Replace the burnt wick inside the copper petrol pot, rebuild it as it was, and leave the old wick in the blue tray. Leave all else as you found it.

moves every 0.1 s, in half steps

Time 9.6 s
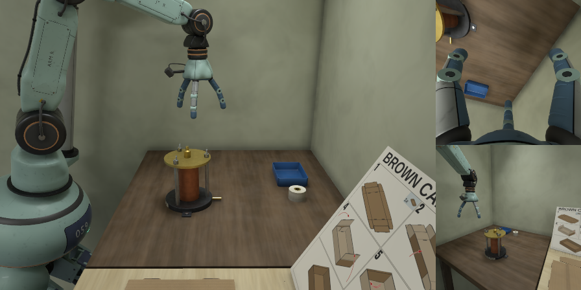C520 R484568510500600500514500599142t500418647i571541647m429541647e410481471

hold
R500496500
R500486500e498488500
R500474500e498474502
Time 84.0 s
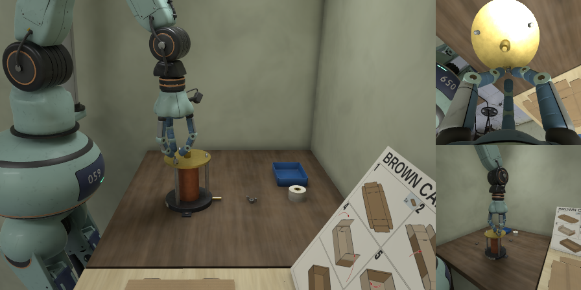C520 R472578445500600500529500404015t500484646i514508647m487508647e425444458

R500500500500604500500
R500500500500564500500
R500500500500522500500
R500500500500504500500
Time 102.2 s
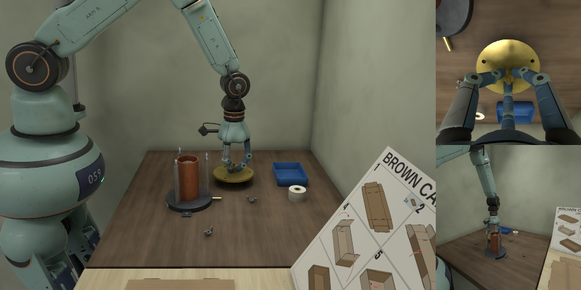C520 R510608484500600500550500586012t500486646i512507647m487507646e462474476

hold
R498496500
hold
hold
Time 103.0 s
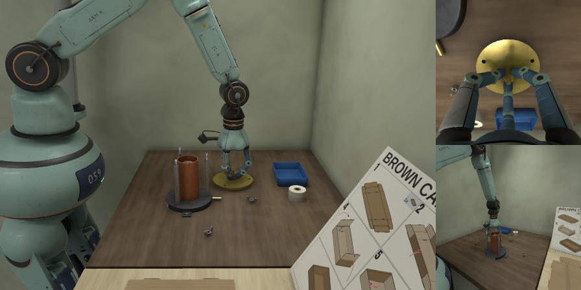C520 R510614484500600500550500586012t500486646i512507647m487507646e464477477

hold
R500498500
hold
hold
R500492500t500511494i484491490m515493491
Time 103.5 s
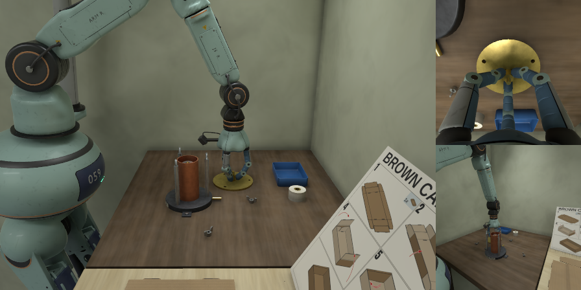C520 R510615484500600500550500586012t500486646i512507647m487507646e465478477

R500478500t500504498i494497497m505497497
R500456500t500499500i501500500m499500500
R498436500t500497500i503501500m497501500
R496412498500506502500t500495500i504502500m496503500
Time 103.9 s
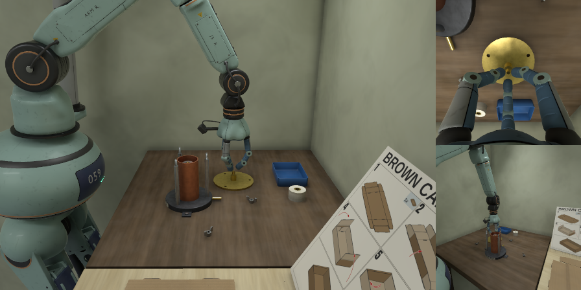C520 R509604484500600500551500586016t500484646i514508647m486507646e461472476

R494394496500516502500t500484500i515509500m486509500
R489384489500530500500t500474501i523514500m478514501
R481388482500542500500
R466412469500556502500m488507500
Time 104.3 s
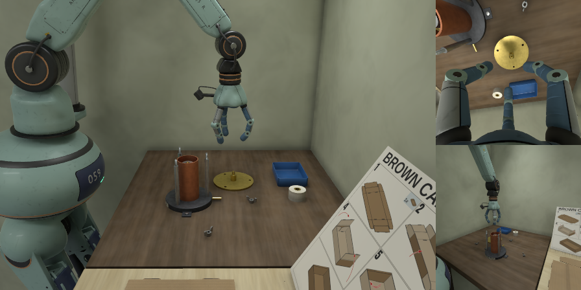C520 R506579481501600500571499570064t500459647i534520647m466520647e446457473

R452438454500570502500
R437466437500576502500
R424490426500574502500
R418502421500562502500
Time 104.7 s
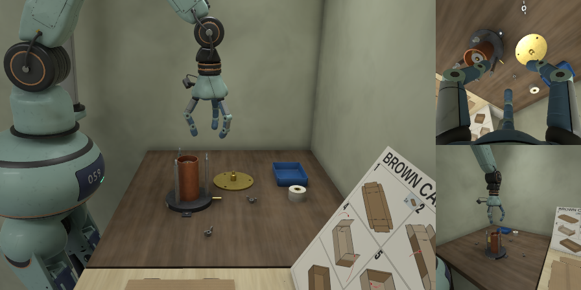C520 R491573467500600501598500522070t500457647i537522647m463521647e433448467

R420508425498548502500
R436526443498532500500
R459548463500520500500
R482566480
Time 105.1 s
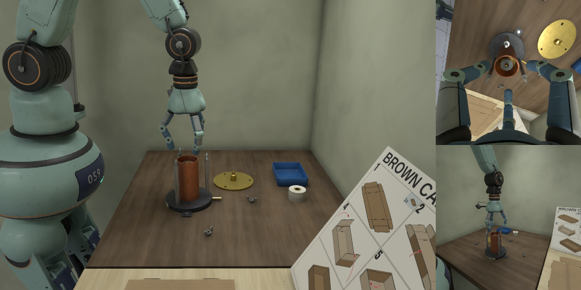C520 R479581456500600501600500499070t500457647i537522647m463521647e429445462

R496572494
R500558500
R500536500498500500500
R500516500
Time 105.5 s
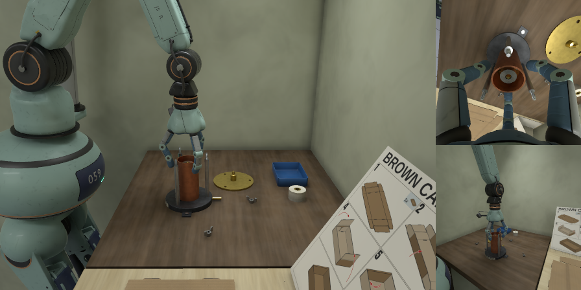C520 R478592455500600500600500499070t500457647i537522647m463521647e439451461

R500504500
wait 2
Rt500506500i496497500m504498500
hold
Rt500506500i496497500m504498500
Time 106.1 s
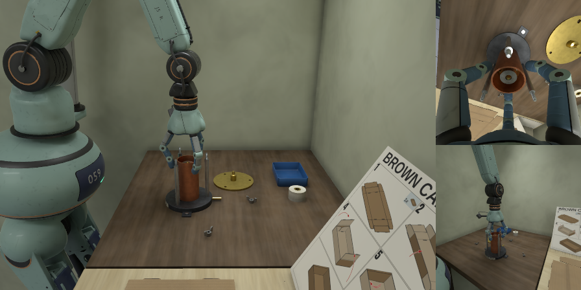C520 R478592455500600500600500500066t500460647i536521647m464521647e439452461

Rt500506500i495497500m504497500
Rt500507500i495497500m504497500
Rt500502500i495497500m505497500
Ri499500500m505498500
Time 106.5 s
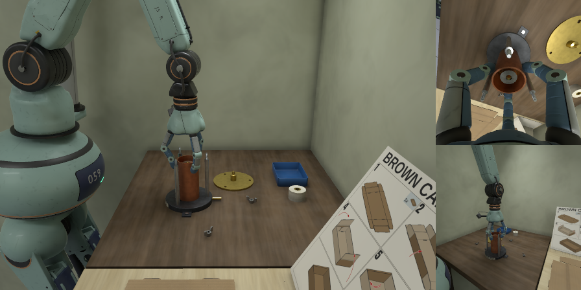C520 R478592455500600500600500500054t500465648i531518647m470517647e439452461

Rt500503499i498499499m501500500
Rt500511497i491495497m508496497
Rt500517495i483490494m515491494
R500498500t500520493i477486491m521488491
R500482500
R500462500
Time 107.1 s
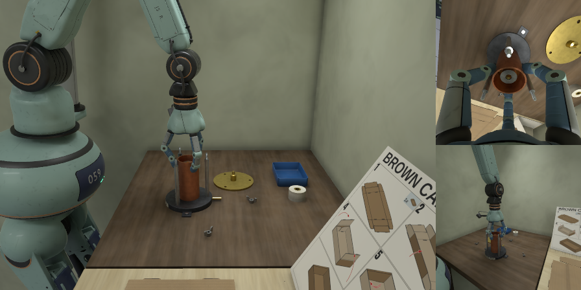C520 R478592455500600500600500500051t500468647i529518647m471517646e438451461

R500436500
R500410500
R500390500
R500386498
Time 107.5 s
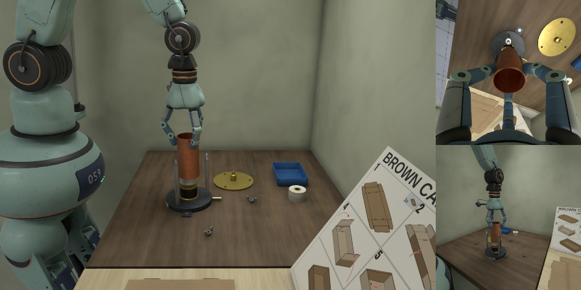C520 R479573455500600500600500500050t500468647i529518647m471517646e423443462

R497400488
R494420469
R489448437
R485474411i479485491
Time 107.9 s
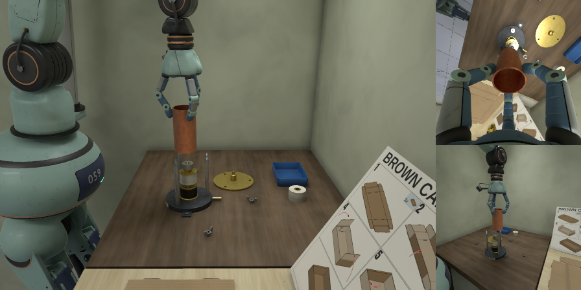C520 R477555448500600500600500500050t500468647i529518647m471517646e410438463

R482492400
R482502402
R483526414
R487554433
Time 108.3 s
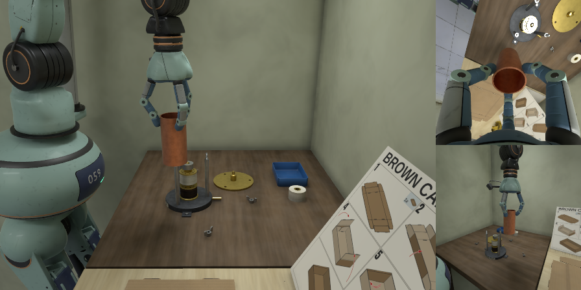C520 R473556427500600501600500499050t500468647i529518647m471517646e412439458

R492584449
R493606463
R496610480
R497604490
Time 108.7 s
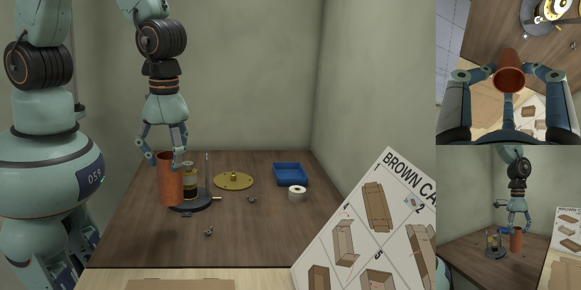C520 R471577419500600500600500500050t500468647i529518647m471517646e426446448

R496582498
R498552500
R500524502i480484491
hold
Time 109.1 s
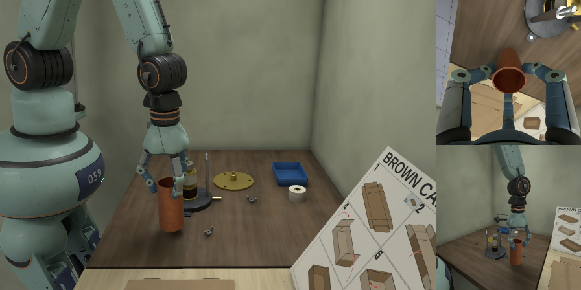C520 R471590418500600500600500499050t500468647i529518647m471517646e435452442

hold
hold
R500512500
R500524500
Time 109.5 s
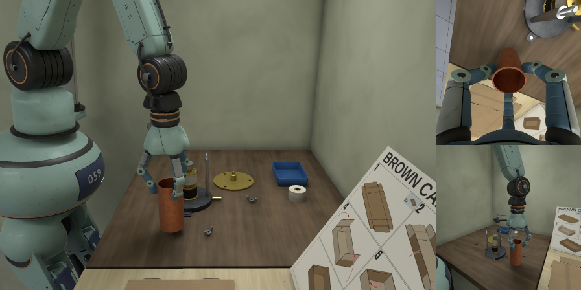C520 R471592418500600500600500500050t500468647i530517647m472517646e436453442

R500522500
R500514500
R498506500
hold
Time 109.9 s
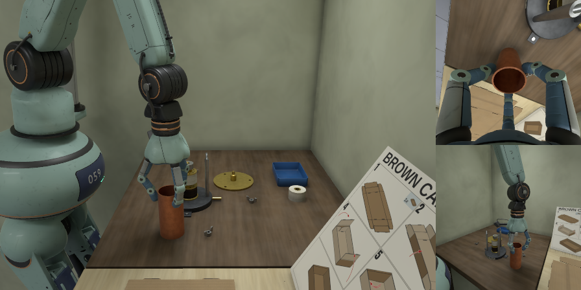C520 R471596418500600500600500500050t500468647i530517647m472517646e438455440

hold
R500500500
R500502500t500514495i484488494m515491494
Rt500505499i494496499m505497499
Rt500499500i501500500m499501500
Rt500497500i503501500m497502500
Rt500495500i504502500m496502500
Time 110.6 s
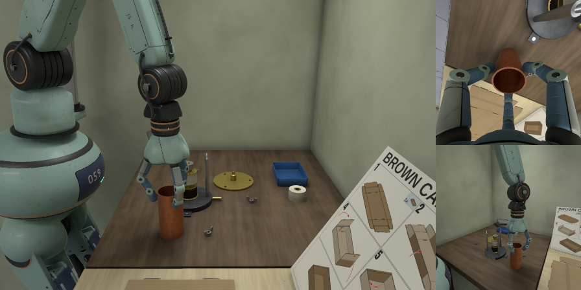C520 R471596418500600500600500500056t500465647i532519647m469518646e438455440

Rt500492500i506503500m494503500
Rt500495500i503502500m496502500
hold
R500498500
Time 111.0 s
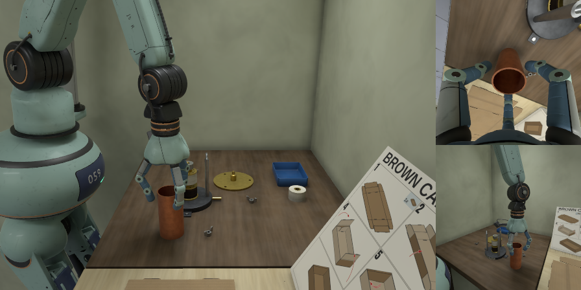C520 R471596418500600500600500500066t500459647i535521647m465520646e438455440

R500490500
R500478500
R500460500
R502442504
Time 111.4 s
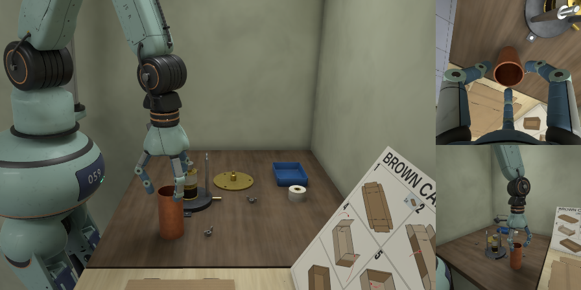C520 R471589418500600500600500500066t500459647i535521647m465520646e435453442

R504424520500508500500
R507416541500518500500
R512438573500532500500
R520468604502544502500
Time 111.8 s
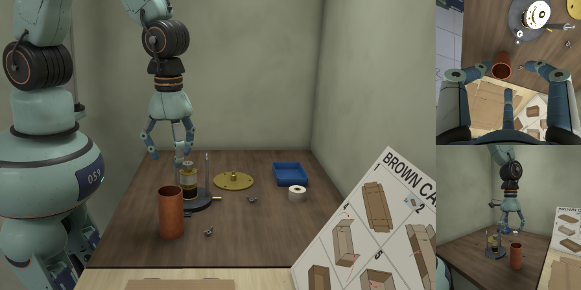C520 R473575428500600499599500486066t500459647i535521647m465520646e424444452

R523492616502550502500
R523504616502548500500
R517524594502536498500
R511550565502524500500
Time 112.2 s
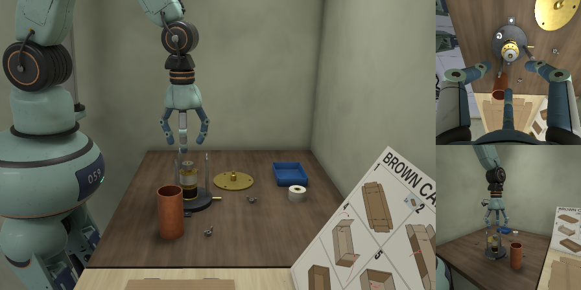C520 R478577453500600499588500452066t500459647i535521647m465520646e425444461

R505584533502512500500
R503606510
R500586500
R498554500
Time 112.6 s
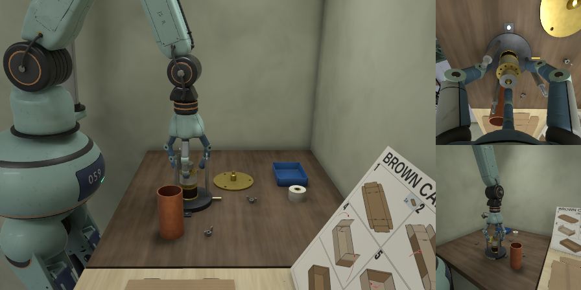C520 R478595455499600500586501449066t500459647i535521647m465520646e442453460

R498524500
hold
R500500500
hold
Rt500506500i495497500m504498501
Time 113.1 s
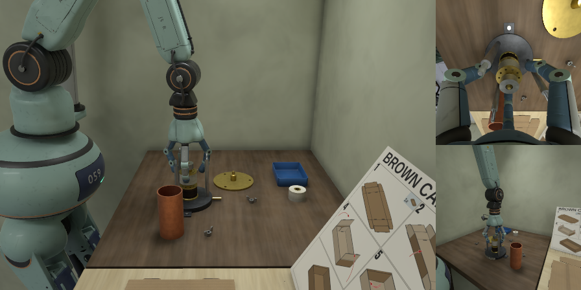C520 R478598456500600500586500449065t500459647i535521647m465520646e444455460

Rm504498501
Rt500506500m504498500
Rt500506500i495497500m505497500
Rt500506500i495497500m505497500
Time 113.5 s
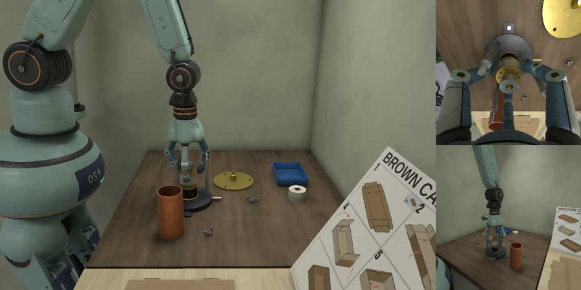C520 R478598456500600500586500449051t500468647i529517647m470517647e444455460

Rt500506500i495497500m505497500
Rt500506500i495497500m505497500
Rt500506500i499499500m505497500
Rt500501499m502499499
Rt500505498i494496498m505497498
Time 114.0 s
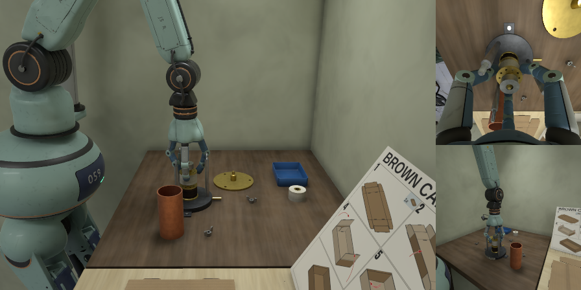C520 R478598456500600500586500449043t500472648i527516647m474515647e444455460

Rt500508497i488493496m509494496
Ri490494496m508495497
R500498500t500508497i489494496m509495497
R500488500i490494496
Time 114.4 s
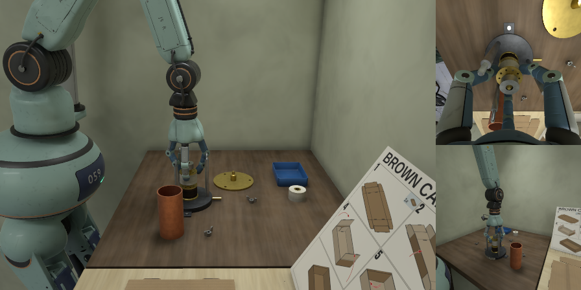C520 R478598456500600500586500449041t500473647i526515647m475514647e444455460

R500476500
R500460500
R500446500
R500434500t500508497i489493496m511495496
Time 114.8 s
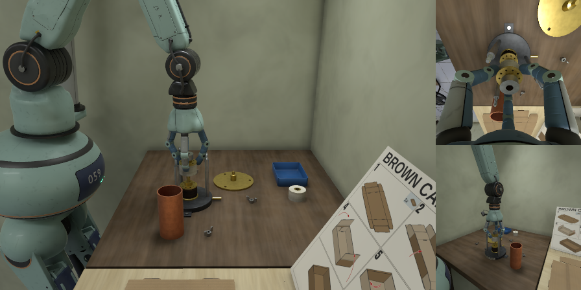C520 R478590456500600500586500449041t500473647i526515647m475514647e437450461

R502428498t500509496i488492495m513494495
R509436493t500510497i486492495m514494495
R521446486
R540462473i486492494
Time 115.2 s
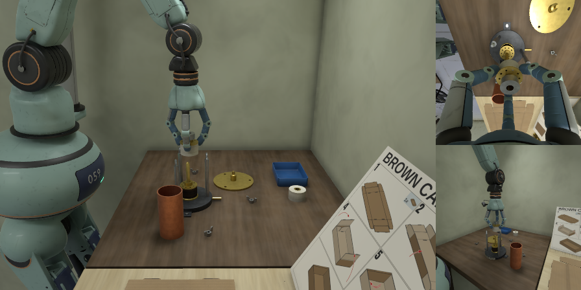C520 R480575454500600500586500449040t500474647i526515647m475514646e427445462

R559474461t500510496
R570488451
R577500446
R577514444
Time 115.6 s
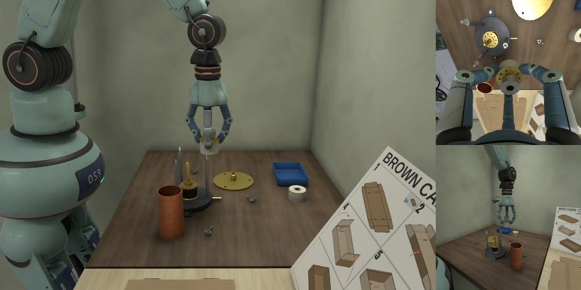C520 R495572444499600500586501449040t500474646i526515647m475515646e434449457

R572530450
R562550457
R551568464
R536582475
